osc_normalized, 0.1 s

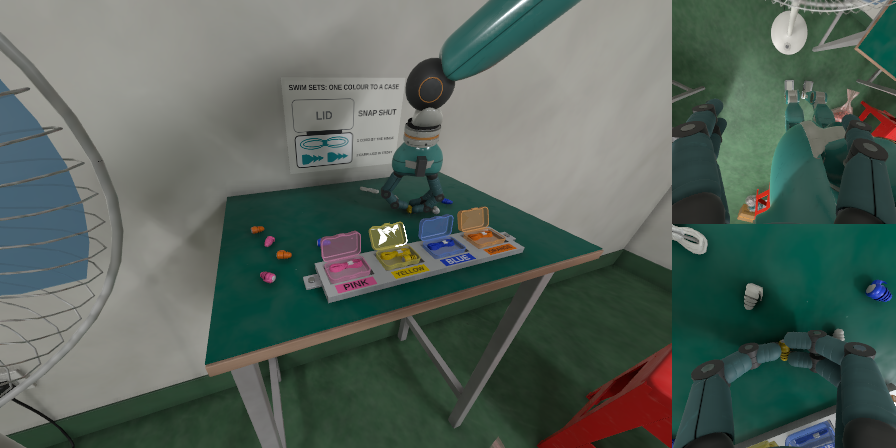R 388 -503 6, 6 -13 -99, -78 -63 4, 4, tips 0 -12 130, 12 8 130, -12 11 131. L 259 169 317, 0 0 -100, 0 -100 0, 126, tips 0 75 145, 12 -74 147, -12 -74 147. Base. Head -45 31. Camera 171 -64 246, 61 -61 -51, -71 -71 0

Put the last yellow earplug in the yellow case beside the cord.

[-0.001, 0.000, 0.025, 0.000, 0.000, 0.000, 0.98, 0.000, 0.000, 0.000, 0.000, 0.000, 0.000, 0.000, 0.000, 0.000, 0.000, 0.000, 0.000, 0.000, 0.000, 0.000, -1.00, 0.000, 0.000, 0.000, 0.000, 0.000, 0.000, 0.000, 0.000, 0.000, 0.000, 0.000, 0.000, 0.000, 0.000]
